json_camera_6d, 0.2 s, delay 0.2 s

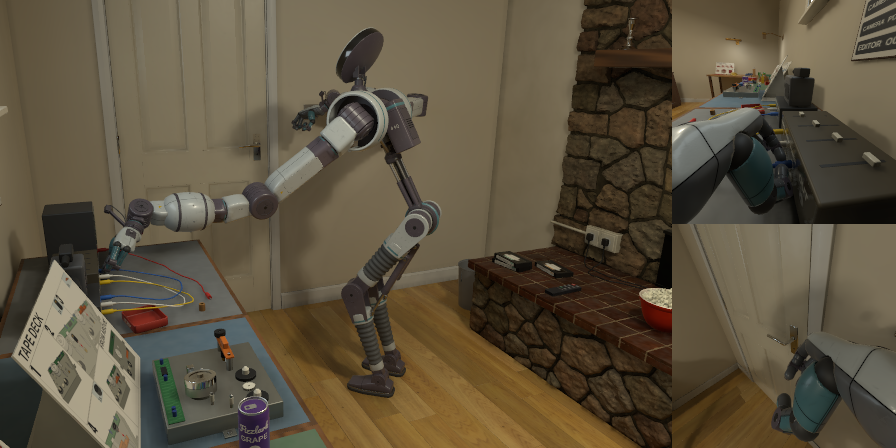R -191 -493 2892, -35 91 -22, -79 -17 58, 14, tips 24 35 133, 26 83 135, 9 55 93. L -728 152 1715, -44 87 -22, -51 -4 86, 0, tips 23 -44 132, 27 -69 136, 9 -56 79. Base. Camera 1446, 1 -96 -28
{"right": {"position": [-0.191, -0.493, 2.892], "rotation": [-0.496, -0.378, -0.782, -0.794, -0.166, 0.585], "gripper": 0.014, "thumb": [0.024, 0.035, 0.133], "index": [0.026, 0.083, 0.135], "middle": [0.009, 0.055, 0.093]}, "left": {"position": [-0.728, 0.152, 1.715], "rotation": [-0.736, -0.493, -0.463, -0.513, -0.039, 0.857], "gripper": 0.000, "thumb": [0.023, -0.044, 0.132], "index": [0.027, -0.069, 0.136], "middle": [0.009, -0.056, 0.079]}, "base": [0.000, 0.000, 0.000]}

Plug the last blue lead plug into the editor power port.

{"right": {"position": [-0.191, -0.493, 2.892], "rotation": [-0.496, -0.379, -0.781, -0.794, -0.166, 0.585], "gripper": 0.014, "thumb": [0.024, 0.035, 0.133], "index": [0.026, 0.083, 0.135], "middle": [0.009, 0.055, 0.093]}, "left": {"position": [-0.734, 0.153, 1.712], "rotation": [-0.737, -0.492, -0.464, -0.513, -0.039, 0.857], "gripper": 0.000, "thumb": [0.028, -0.063, 0.122], "index": [0.032, -0.049, 0.123], "middle": [0.009, -0.056, 0.080]}, "base": [0.000, 0.000, 0.000]}
